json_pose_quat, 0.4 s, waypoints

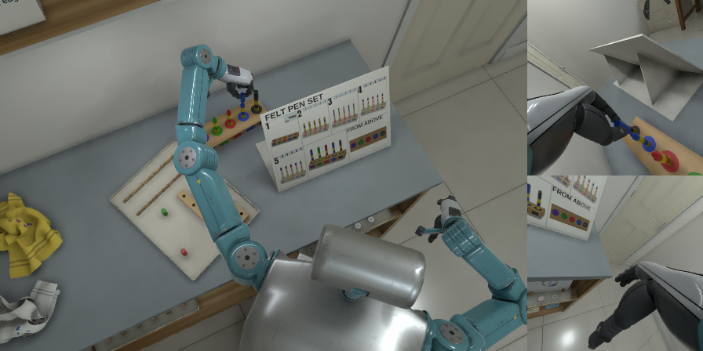R 464 -193 137, 0 0 -100, 100 0 0, 96, tips 15 -12 123, 21 106 124, 4 106 125. L 600 481 185, 2 -4 -100, -57 82 -4, 2, tips 16 -35 124, 16 -60 125, 7 -45 63. Base. Camera -74 121 1384, 35 15 -93, 40 -92 0
{"right": {"position": [0.464, -0.193, 0.137], "rotation": [0.001, -0.707, -0.707, -0.002], "gripper": 0.096, "thumb": [0.015, -0.012, 0.123], "index": [0.021, 0.106, 0.124], "middle": [0.004, 0.106, 0.125]}, "left": {"position": [0.600, 0.481, 0.185], "rotation": [0.001, -0.298, 0.954, -0.023], "gripper": 0.002, "thumb": [0.016, -0.035, 0.124], "index": [0.016, -0.060, 0.125], "middle": [0.007, -0.045, 0.063]}, "base": [0.000, 0.000, 0.000]}

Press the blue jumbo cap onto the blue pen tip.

{"right": {"position": [0.463, -0.193, 0.137]}, "left": {"position": [0.603, 0.483, 0.179], "rotation": [0.006, -0.299, 0.954, -0.021], "gripper": 0.000, "thumb": [0.017, -0.054, 0.117], "index": [0.019, -0.043, 0.119]}}
